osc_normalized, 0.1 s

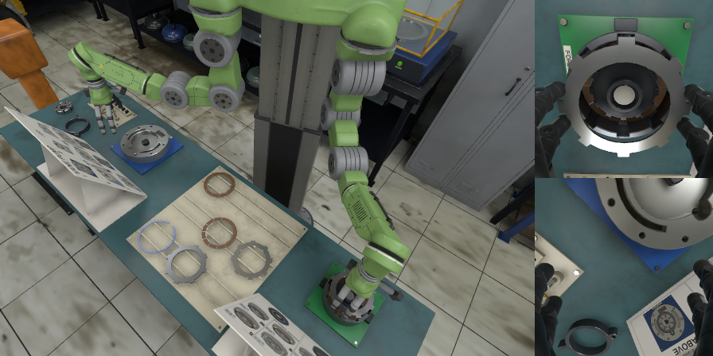R 154 -644 110, 0 0 -100, 89 45 0, 126, tips 18 -74 147, 18 74 147, -18 74 147, -18 -74 147. L 483 359 89, 0 0 -100, 94 -35 0, 110, tips 19 64 147, 18 -62 147, -18 -62 147, -18 63 147. Base. Camera 827 187 917, -60 -17 -78, -33 94 5

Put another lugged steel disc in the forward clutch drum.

[0.000, 0.000, 0.000, 0.000, 0.000, 0.000, -1.00, 0.000, 0.000, 0.000, 0.000, 0.000, 0.000, 0.000, 0.000, 0.000, 0.000, 0.000, 0.000, 0.001, 0.000, -0.020, 0.000, 0.000, 0.000, -0.50, 0.000, 0.000, 0.000, 0.000, 0.000, 0.000, 0.000, 0.000, 0.000, 0.000, 0.000, 0.000, 0.000, 0.000, 0.000]
